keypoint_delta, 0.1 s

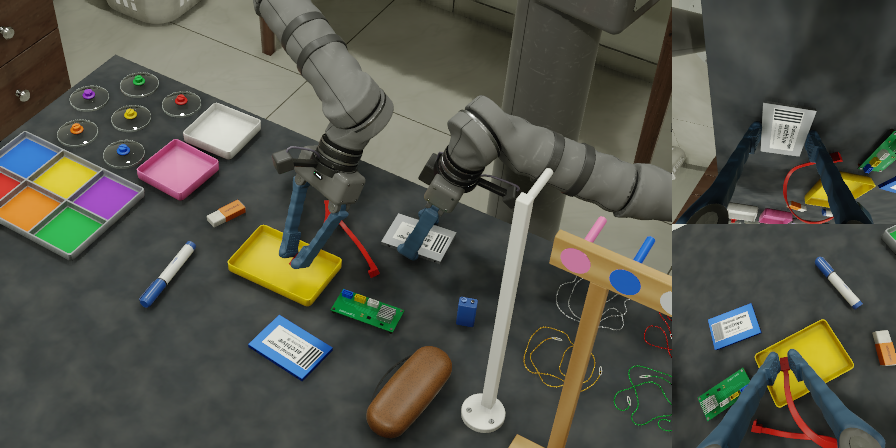R -55 1172 1094, -36 88 -30, -65 0 76, 12. L 138 1210 1180, -28 95 14, -43 0 -90, 68. Camera 1229, 0 71 70, 100 0 0

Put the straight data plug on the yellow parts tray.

R498500496490500512507500494 L500500500505500510496500491
